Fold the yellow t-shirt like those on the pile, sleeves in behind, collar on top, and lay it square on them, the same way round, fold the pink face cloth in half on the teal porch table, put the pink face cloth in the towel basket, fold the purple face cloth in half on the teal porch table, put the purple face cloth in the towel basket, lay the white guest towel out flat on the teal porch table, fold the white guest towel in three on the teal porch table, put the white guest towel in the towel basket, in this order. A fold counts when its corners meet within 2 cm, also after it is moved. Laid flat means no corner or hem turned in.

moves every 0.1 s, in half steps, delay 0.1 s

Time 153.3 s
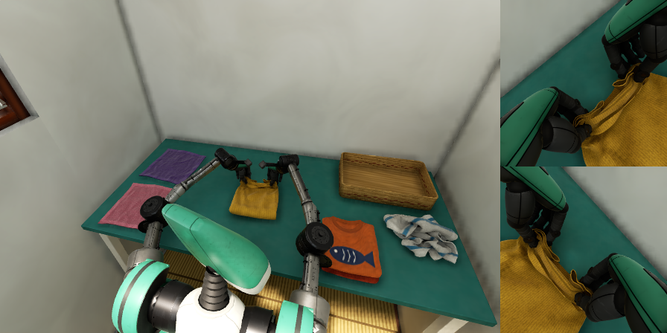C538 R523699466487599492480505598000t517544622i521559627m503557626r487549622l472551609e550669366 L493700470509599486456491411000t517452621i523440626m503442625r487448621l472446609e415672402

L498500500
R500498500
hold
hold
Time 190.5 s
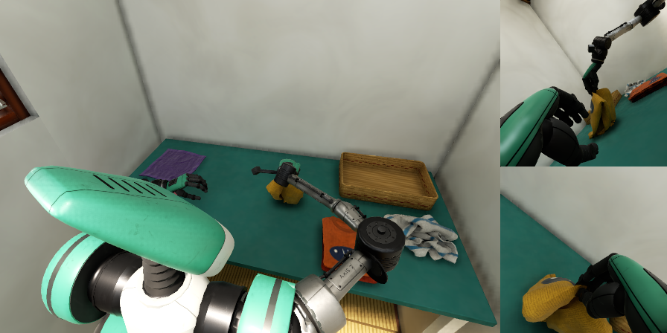C538 R534667438507595530522469592000t516553619i523563627m503557626r488551622l472553609e574623330 L449679431579561504439579497040t514481625i521425625m504426625r487425622l472423609e371686355

R491510465
R488512461
R488512457
R486514457
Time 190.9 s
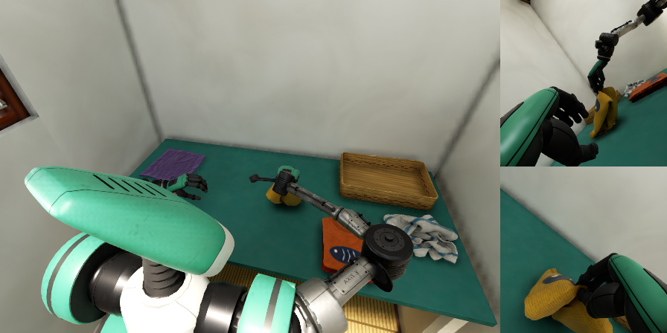C538 R532669431507595531522469592000t516553619i523563627m503557626r488551622l472553609e577625326 L449679431579561504439579497040t514481625i521425625m504426625r487425622l472423609e371686355

R488516459e510500481
R488516459
R488514459
R488518457
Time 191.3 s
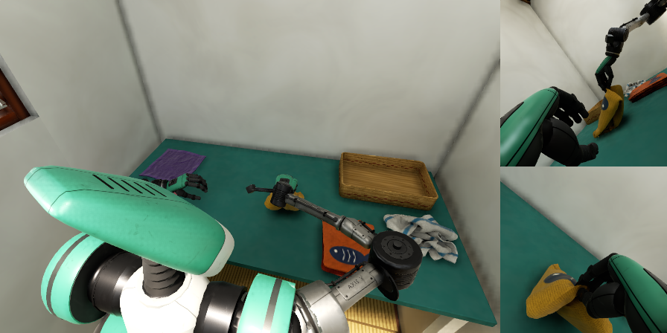C538 R529673422507595531522468592000t516553619i523563627m503557626r488551622l472553609e579626321 L449679431579561504439579497040t514481625i521425625m504426625r487425622l472423609e371686355

R488518459
R488516459
R488516459
R488518459
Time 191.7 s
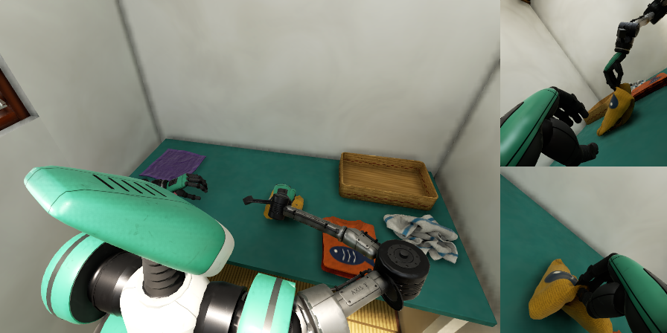C538 R527677413507595531522469592000t516553619i523563627m503557626r488551622l472553609e581628317 L449679431579561504439579497040t514481625i521425625m504426625r487425622l472423609e371686355

R488520461
R488520461502502500500e505504486
R488520461
R490520461
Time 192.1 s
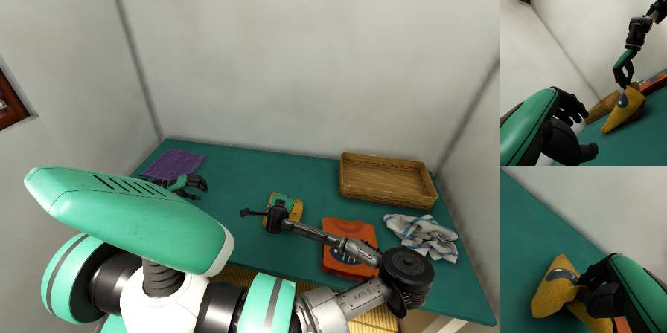C538 R524681404507595532522467592000t516553619i523563627m503557626r488551622l472553609e582629314 L449679431579561504439579497040t514481625i521425625m504426625r487425622l472423609e371686355

R490524461500500500500
R490522461
R491520467502500498500
R492518473
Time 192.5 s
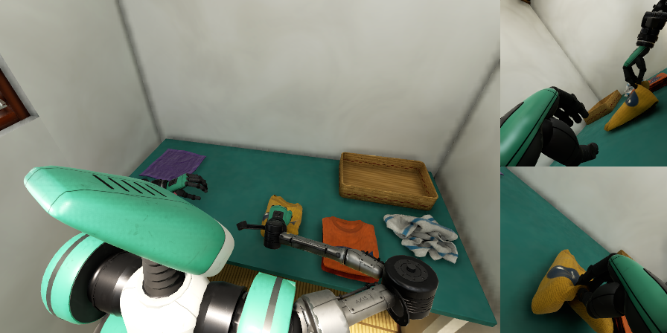C538 R522686396508594533522466592000t516553619i523563627m503557626r488551622l472553609e583633311 L449679431579561504439579497040t514481625i521425625m504426625r487425622l472423609e371686355

R492514479
R495508486
R499504492
hold
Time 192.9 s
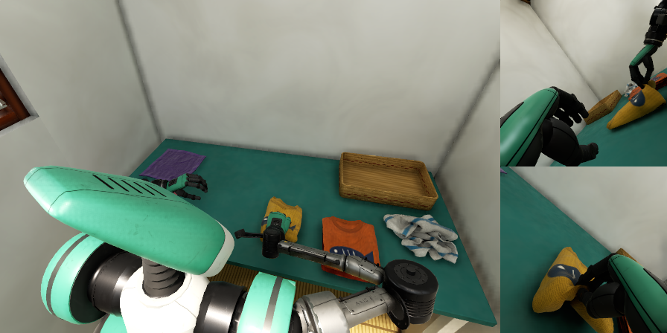C538 R521688393508594533522466591000t516553619i523563627m503557626r488551622l472553609e584634310 L449679431579561504439579497040t514481625i521425625m504426625r487425622l472423609e371686355

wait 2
R500502498
R498506498498500502500
R498510496496500502500
R500514496496500502500
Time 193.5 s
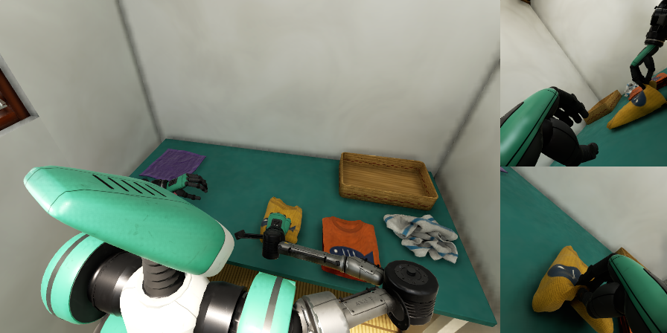C538 R521689393507595532522467592000t516553619i523563627m503557626r488551622l472553609e584634310 L449679431579561504439579497040t514481625i521425625m504426625r487425622l472423609e371686355

R500518496494500501500
R500518496492500501500e499496506
R498520496492498503500
R498520496492498503500
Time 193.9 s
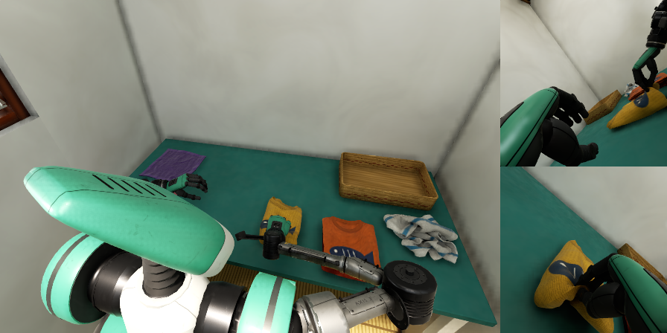C538 R521693392506596527522472593000t516553619i523563627m503557626r488551622l472553609e584634310 L449679431579561504439579497040t514481625i521425625m504426625r487425622l472423609e371686355

R499522494492500501500
R498520496492500501500
R498520496492500503500
R498520496490500503500
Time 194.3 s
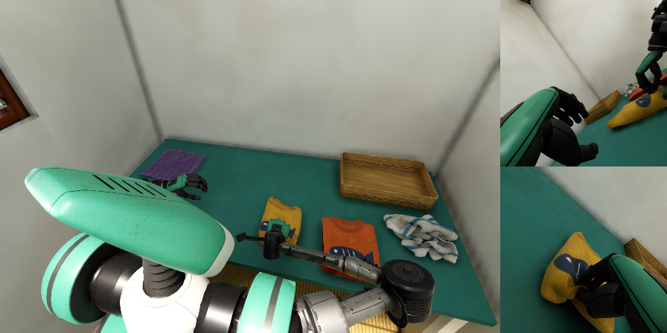C538 R521698391505598521522478595000t516553619i523563627m503557626r488551622l472553609e583635311 L449679431579561504439579497040t514481625i521425625m504426625r487425622l472423609e371686355

R498520496492500501500
R498516498492500501500
R498512498
R500508498496500502500
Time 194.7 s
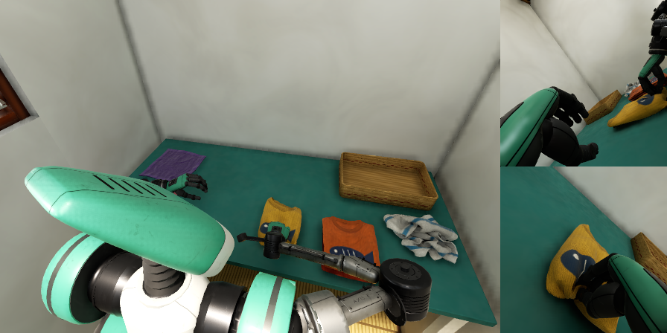C538 R520702390503599515522484596000t516553619i523563627m503557626r488551622l472553609e583636313 L449679431579561504439579497040t514481625i521425625m504426625r487425622l472423609e371686355

R500506498
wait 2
R500500500t504523485i497472488m502487494
Rt502511494i497480492m501492496r500503500l500502500
R500498500t499488503i498494497m501502499r500508500l500509500
R500496500t499483505i499495498m501501499l500506500
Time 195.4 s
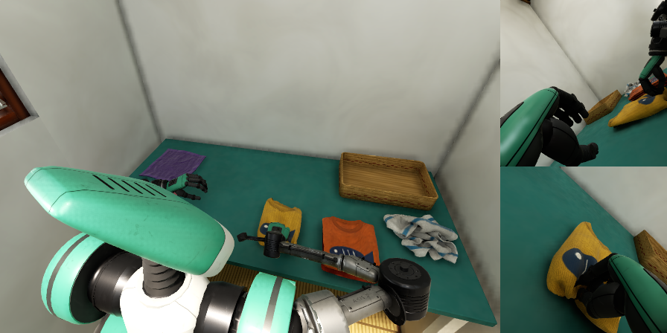C538 R520702390503599514522486596000t516552619i522563627m503557626r488552621l472554609e583636313 L449679431579561504439579497040t514481625i521425625m504426625r487425622l472423609e371686355

R500494498t498476506i499500499m501508500r500509500l500510500
R498492496t498482504i499499499m501505500r500504500l501504500
R498490496t499487501i499507500m500509500r500508500l500508500
R498486496t500499500i499503500m500501500r500503500l500502500
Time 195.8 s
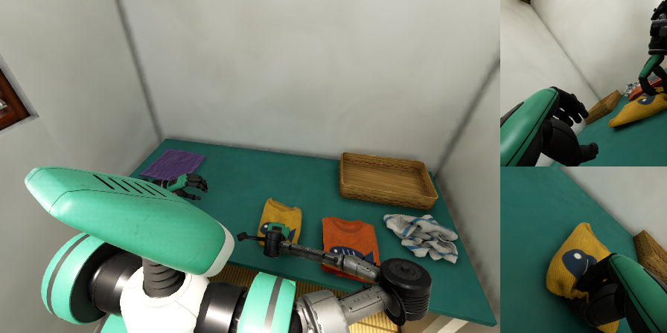C538 R520701389503599514522486596019t515529625i521561625m504563625r488561621l472564609e583636312 L449679431579561504439579497040t514481625i521425625m504426625r487425622l472423609e371686355

R498480498t501497499i500508500m500505500r500507500l500507500
R500472500t500500499i501503500m500501500r500503500l500503500e500480500
R502466504t500494500i501507500m500507500r500508500l500508500e500478500
R503460506t500491500i500508500m500509500r500509500l500509500
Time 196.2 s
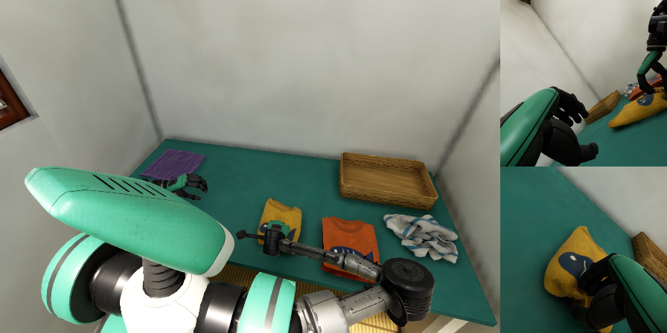C538 R520696389503599514522486596027t515526624i521568625m504567625r488568621l472570609e583632312 L449679431579561504439579497040t514481625i521425625m504426625r487425622l472423609e371686355

R503456510
R503456512
R505458514
R505462512
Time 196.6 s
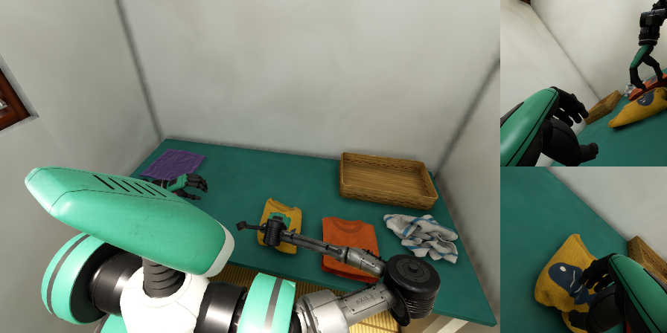C538 R521687391503599514522486596044t515517624i521576625m504576625r488577621l472579610e583629311 L449679431579561504439579497040t514481625i521425625m504426625r487425622l472423609e371686355

R503470508
R501482506
R500492502
hold
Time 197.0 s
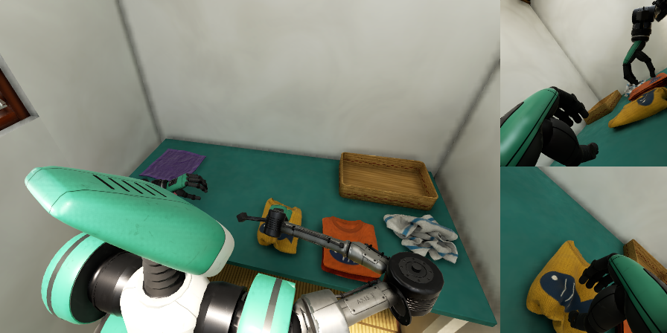C538 R521682393503599514522486596044t515517624i521576625m504576625r488577621l472579610e583628311 L449679431579561504439579497040t514481625i521425625m504426625r487425622l472423609e371686355

R500498500
hold
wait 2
R502500498t500498500i500502500m500502500r500502500l500502500 L507500495500498502500t501504500i500496500m500496500r500496500l500496500
R504500496500498500500 L513498489499496506500
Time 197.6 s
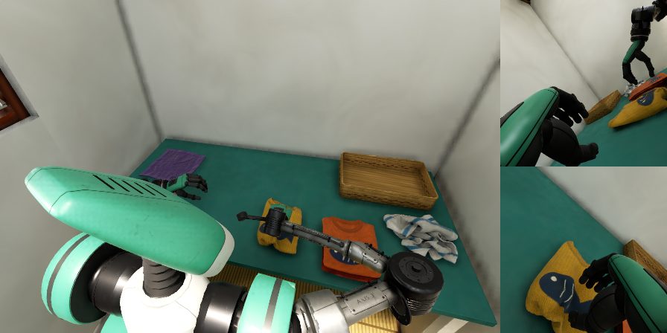C538 R521682393503599514522486596044t515517624i521576625m504576625r488577621l472579610e583628311 L449679431579561504439579497041t514481625i521425625m504426625r487425622l472423609e371686355

R509500493498496500500i500502500 L522498484497492510500
R513500491498496500500 L528498478497490512500
R515498491500496500500 L535498473497488514500
R515498489500494500500 L539498469497484516500
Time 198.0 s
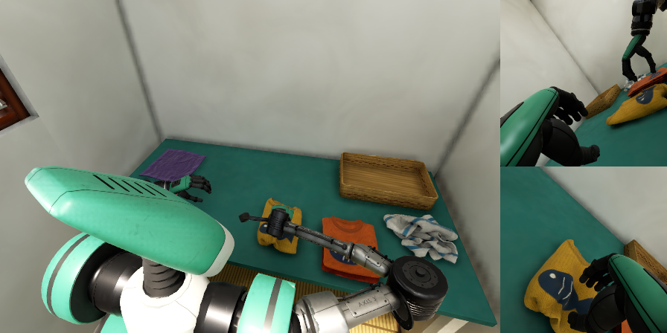C538 R523682392503599513520487597048t515515624i521578625m504578625r488578621l472580610e585628307 L454679427573567507433574491048t515485625i521422625m504422626r487421622l472419609e367685352

R515500489498492500500 L541496468496484518500
R517500488498492500500 L543496466496484518500
R517500489498492502500 L543496466494484518500
R517498489498492502500 L543498466494482518500
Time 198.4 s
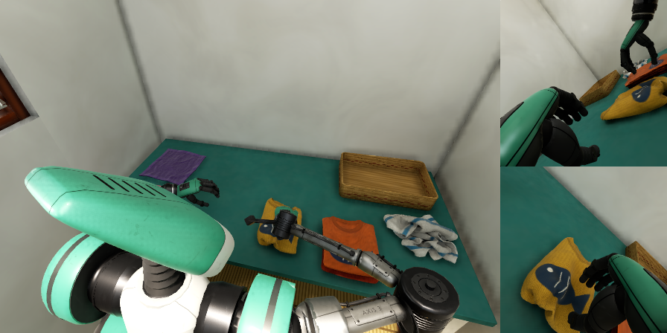C538 R527682389502599512514487598048t515515624i521578625m504578625r488578621l472581610e586629300 L463679421562577513425564481048t515485625i521422625m504422626r487421622l472419609e361680352

R517498489498494500500 L541498468496482518500
R517500489500494500500 L541496468496482518500
R515500489500492500500 L541496470494482518500
R515500487498492500500 L541498470494482518500
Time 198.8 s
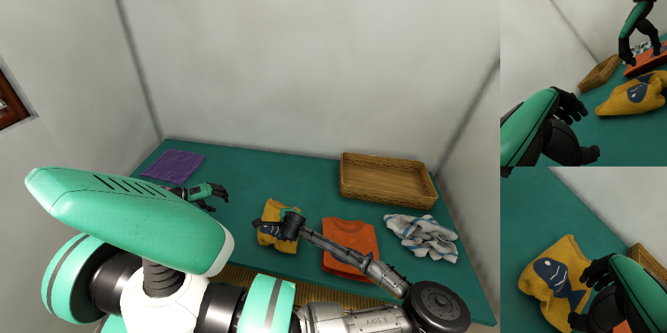C538 R531682387501599512509488599048t515515624i521578625m504578625r488578621l472581610e587630293 L471679414549585517421552468048t515485625i521422625m504422626r487421622l472419609e362678357

R515498489498492500500 L541498472494482518500
R515500489498492500500 L539498471494482518500
R517500489498490500500 L539500471490480517500
R517500489498490502500 L541502472489480515500
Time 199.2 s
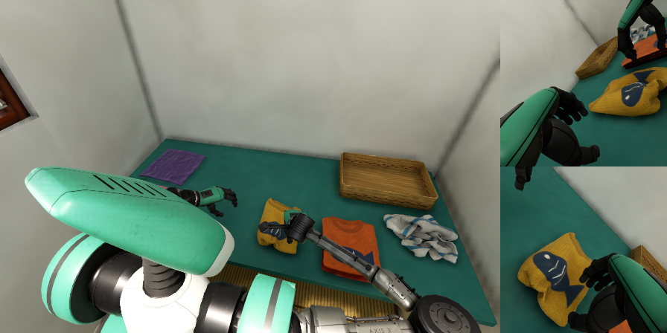C538 R534682385501599510503490599048t515515624i521578625m504578625r488578621l472581610e587630287 L479679408535592519420540455048t515485625i521421625m504422626r487421622l472419609e374683363

R515500489498490502500 L541502472489480513500
R515502489498492500500 L539504471491480513500
R515502489498492500500 L539506473489480515500
R515502489500490500500 L539508473489482515500
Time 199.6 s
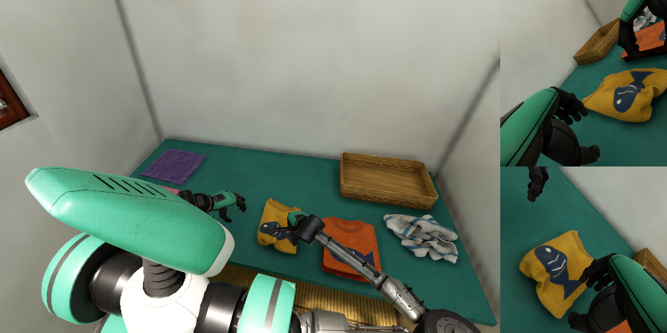C538 R537682382500600509496491600048t515515624i521578625m504578625r488578621l472581610e586631282 L488680402523596515424527440048t515485625i521421625m504422626r487421622l472419609e389686368

R513504489500490500500 L536510475489482515500
R513504489498490500500 L532510475489480515500
R511502491498492500500 L528508478491482513500
R509502493498494500500 L524506484493486509500
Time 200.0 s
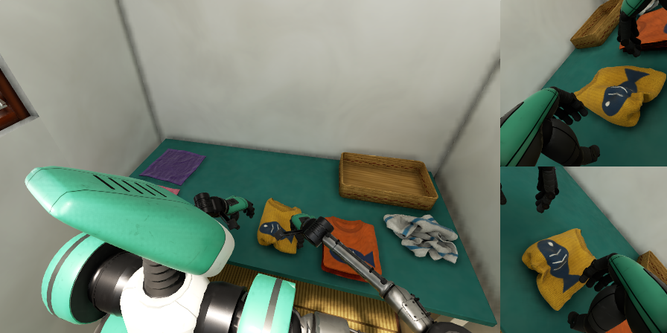C538 R541683380500600508489492599048t515515624i521578625m504578625r488578621l472581610e586632278 L495682396510599509432513428048t515485625i521421625m504422626r487421622l472419609e404686372

R507502495498494500500 L517506488493490507500
R504502496 L511504491495492506500
R502500498 L506502497
hold
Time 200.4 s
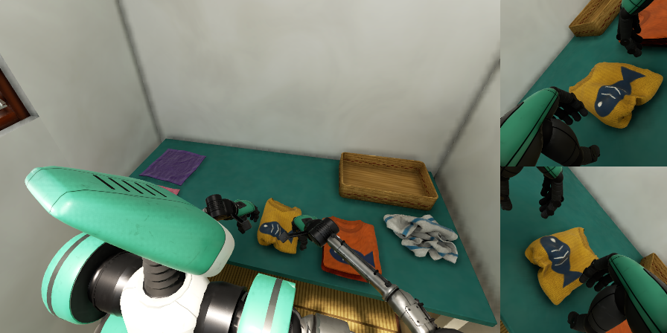C538 R542684379499600507485493599048t515515624i521578625m504578625r488578621l472581610e585632276 L498684394504600506437507423048t515485625i521421625m504422626r487421622l472419609e410686372

hold
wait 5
R498502500t500505500i500495500m500495500r500495500l500496500 L500502500
R496504500502502500500
R494508501504502500500t500505500m500495500r500495500 L498500500
